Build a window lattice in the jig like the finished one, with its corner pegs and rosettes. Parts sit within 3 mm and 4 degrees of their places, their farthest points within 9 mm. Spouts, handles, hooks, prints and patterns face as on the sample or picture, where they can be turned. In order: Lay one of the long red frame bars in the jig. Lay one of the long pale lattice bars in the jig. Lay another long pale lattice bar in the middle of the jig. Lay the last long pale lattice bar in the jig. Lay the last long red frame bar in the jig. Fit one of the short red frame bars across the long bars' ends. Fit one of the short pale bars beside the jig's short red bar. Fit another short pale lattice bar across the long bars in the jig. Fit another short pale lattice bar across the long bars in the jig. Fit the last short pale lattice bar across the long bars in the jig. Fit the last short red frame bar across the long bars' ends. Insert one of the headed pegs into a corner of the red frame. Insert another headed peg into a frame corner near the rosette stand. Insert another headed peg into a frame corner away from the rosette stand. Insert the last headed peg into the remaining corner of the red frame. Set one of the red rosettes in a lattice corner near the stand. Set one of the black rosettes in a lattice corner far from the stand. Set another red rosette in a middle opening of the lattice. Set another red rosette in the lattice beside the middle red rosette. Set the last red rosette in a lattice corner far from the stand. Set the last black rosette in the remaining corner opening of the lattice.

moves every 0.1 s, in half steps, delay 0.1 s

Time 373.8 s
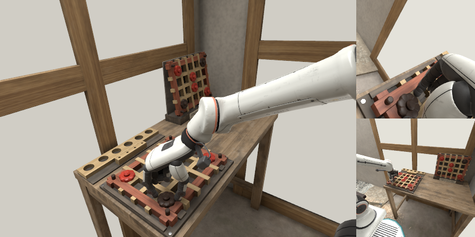C526 R484620359500600501402499520030t521533676i520604678m509564589r486562579l467560572e583514289

hold
R498510492497490501500
R499510490497486501500
R499510490497484501500t496528493
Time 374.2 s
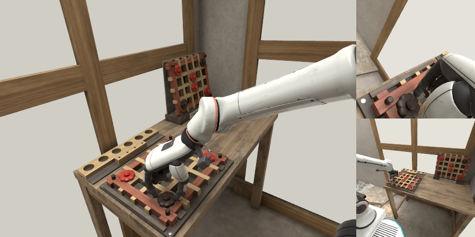C526 R484620360500600501402499518029t521533676i520604678m509564589r486562579l468560572e583514290

R498510489497484501500t503528493i506469492
Rt503528493
hold
hold
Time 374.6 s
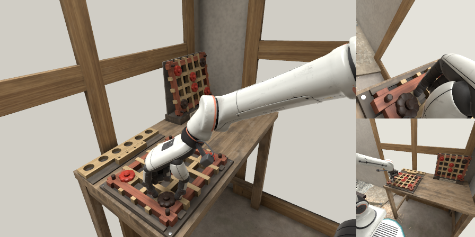C526 R484620360500600502401499513029t522533676i520604678m509564589r486562579l468560572e582514290

R497510486496494500500
hold
Ri505469492
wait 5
R498508485496500500500t501516497i503483497
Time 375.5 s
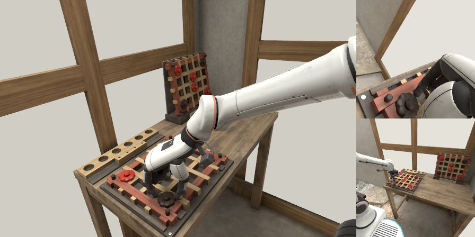C526 R484620360500600502401500513030t522533676i520603678m509564589r486562579l468560572e582514291

R498506485496506500500t500501500i500498500r501500500l499500500
R499504487496508500500t500499500i500501500
R499500490497508501500t501498500i500502500r499500500l501500500
R499500494497506501500t503498500i500502500r499500500l501500500
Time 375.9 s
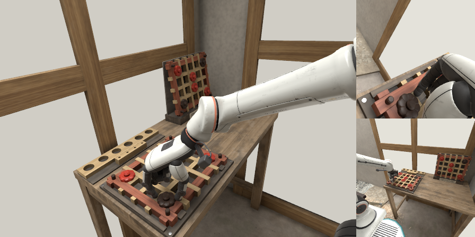C526 R484620358500600500402500520033t520531676i519606678m509564589r486562580l467560572e583514289

R499496497499504502500t502498500i500502500
R501484498500502500500t501495500i501504499m500499505r500499502l500499502
R501472498t500495500m500498510r500497508l501497506
R507468500i501501500m500497511r500498505l502496506
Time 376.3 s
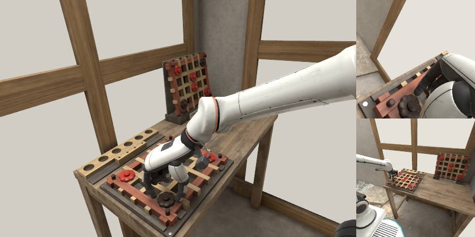C526 R484618358500600500403500522037t522527676i520608678m509563592r486561581l468559573e585514288

R517470496m500499510r500498509l501499505
R528480494m500500506r500498507l501500504
R538494493i501499500m500501504l501501504
R538500493r500500503
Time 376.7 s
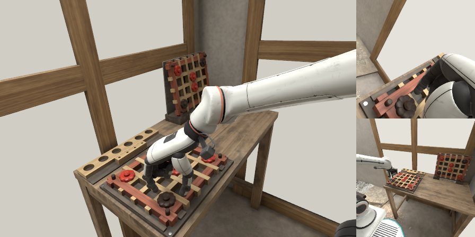C526 R488613357500600500403500522039t522525676i521609678m509561604r486557591l469557580e589516282

R532500494r500500502l500500502
R519502496498500499500m500500501l500499502
hold
hold
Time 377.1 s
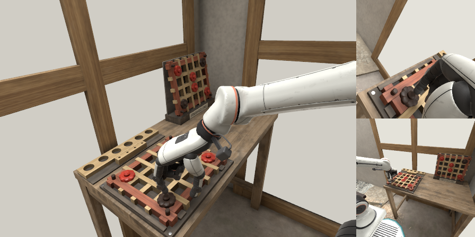C526 R494613356499600500403499522039t522525676i522608678m509562605r486557594l469556583e591517279

Rl501500501
hold
R500504500
R500510500503500499500
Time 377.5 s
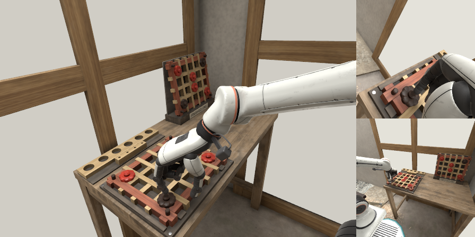C526 R493614356500600499403500522039t522525676i522608678m509562605r486557594l470556584e591516279

R502512501
R502510501
R500512500
R500516500
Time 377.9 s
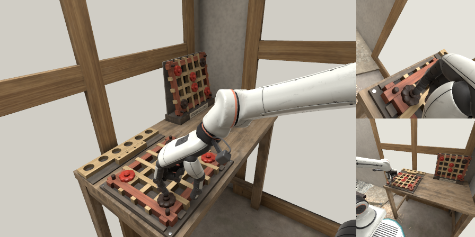C526 R493615356499600501403499522038t522525676i522607678m509562605r486557594l470556584e591516280

R503518499
R503520499i499502501
R503520499i499503501
hold
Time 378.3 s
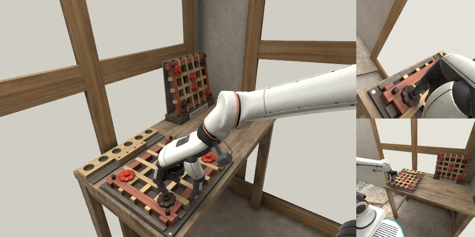C526 R493615356498600501403497522038t522525676i521606677m509562605r486557594l470556584e591516279

R504520500
Ri500505501
hold
Ri499506501
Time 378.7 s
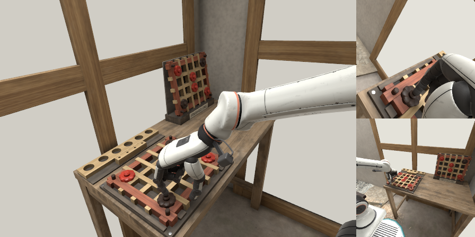C526 R493615356497600501403497522038t522525676i522606678m509562605r486557594l470556584e591516279

R503516499i499506501
R504500500
R502480504497504493500t500501501i500502501
R500464514498514496500
R503460525499524497500
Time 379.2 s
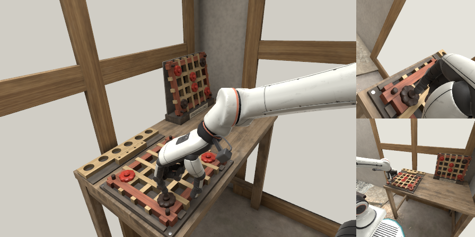C526 R494610358499600500404499529039t522525677i521609679m509562605r486557594l470556584e592517278

R505470529499532497500i500498500
R503478533501534498500i500498499
R502480534501534498500
R503480535501536498500
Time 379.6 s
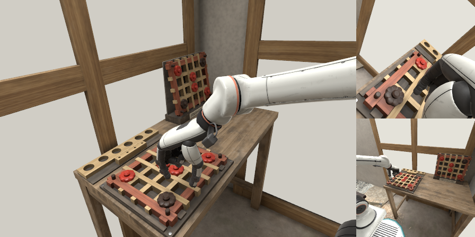C526 R494606364500600499413500550038t522525677i521607678m509562605r486557594l470556584e593517278

R503482535503536499500
R505482534503536499500
R505480534501536498500
R503482535501534498500
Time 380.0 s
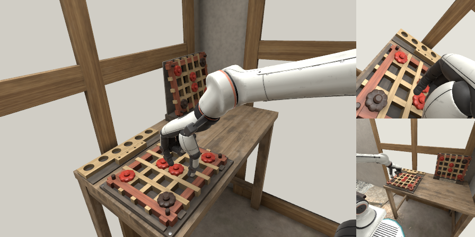C526 R495601372500600499433500574037t522525677i521607678m509562605r486557594l470556584e593517279

R502482534503534499500
R503482533503536499500
R503480535501536498500
R505482534501534498500
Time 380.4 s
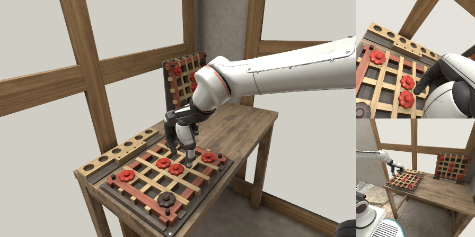C526 R496598379499600499452500588037t522525677i521607678m509562605r486557594l470556584e591516283

R503480533501534498500
R503480533501534498500
R503482533501532498500
R503486528501530498500
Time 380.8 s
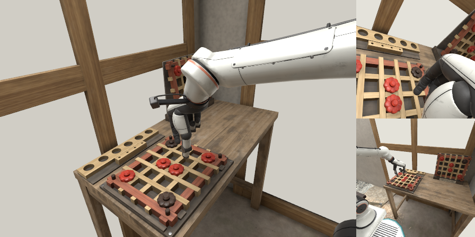C526 R497593387499600499479500598037t522525677i521607678m509562605r486557594l470556584e586515287

R503490521501522498500
R501492513501514498500
R501496506501508498500
hold
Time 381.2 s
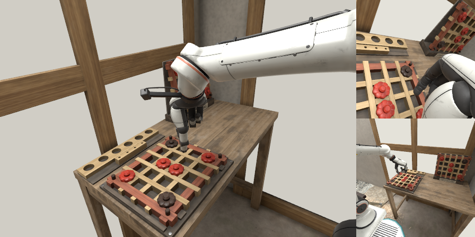C526 R497592390500600500488500599037t522525677i521607678m509562605r486557594l470556584e583514290

hold
hold
hold
hold
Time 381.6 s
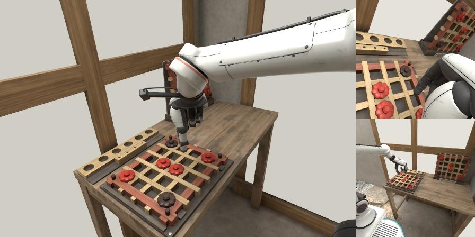C526 R497592390500600500488500599037t522525677i521607678m509562605r486557594l470556584e583514290

hold
hold
hold
hold
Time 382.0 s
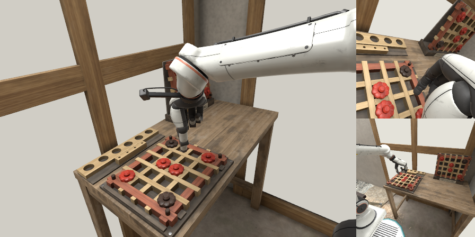C526 R497592390500600500488500599037t522525677i521607678m509562605r486557594l470556584e583514290

done
